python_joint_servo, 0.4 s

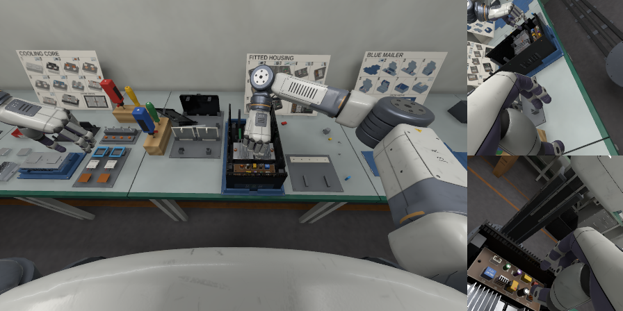R joints 81 24 -86 81 125 -106 -117, 447 -78 181, -13 11 -98, -99 4 14, 13, tips 15 27 124, 15 66 126, 6 43 72, -10 41 63, -21 39 59. L joints 57 92 -48 101 129 -88 -74, 389 430 278, 0 0 -100, -9 100 0, 54, tips 15 -12 124, 24 -81 126, 6 -82 126, -10 -40 66, -21 -39 59. Torso joints 679. Base. Head 0 54. Camera 123 0 614, 58 0 -81, 0 -100 0
right.servo_j([1.421, 0.424, -1.501, 1.421, 2.175, -1.853, -2.035])
right.gripper.move(0.013)
right.move_thumb(0.015, 0.027, 0.124)
right.move_index(0.015, 0.066, 0.126)
right.move_middle(0.006, 0.043, 0.072)
right.move_ring(-0.010, 0.041, 0.063)
right.move_little(-0.021, 0.039, 0.059)
left.servo_j([0.997, 1.609, -0.837, 1.756, 2.244, -1.544, -1.285])
left.gripper.move(0.054)
left.move_thumb(0.015, -0.012, 0.124)
left.move_index(0.024, -0.081, 0.126)
left.move_middle(0.006, -0.082, 0.126)
left.move_ring(-0.010, -0.040, 0.066)
left.move_little(-0.021, -0.039, 0.059)
torso.move(0.679)
base.move(0.000, 0.000, 0.000)
head.move(0.001, 0.949)

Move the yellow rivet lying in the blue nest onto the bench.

right.servo_j([1.418, 0.437, -1.499, 1.426, 2.175, -1.855, -2.045])
right.move_middle(0.006, 0.043, 0.074)
right.move_ring(-0.010, 0.041, 0.065)
left.servo_j([1.002, 1.604, -0.830, 1.772, 2.237, -1.543, -1.261])
left.move_index(0.023, -0.082, 0.126)
left.move_middle(0.006, -0.081, 0.126)
left.move_little(-0.021, -0.040, 0.059)
base.move(0.000, -0.015, -0.002)
head.move(0.001, 0.948)
